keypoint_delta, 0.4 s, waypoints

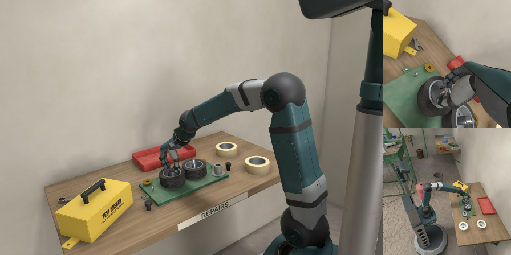R -113 501 962, 0 100 0, -68 -1 73, 34, tips 15 23 124, 24 73 125, 6 72 125. Base. Camera 1434, -2 34 94, 100 7 0

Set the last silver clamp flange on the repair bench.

R500511500497501503503501497t500501500i500497500m500499501
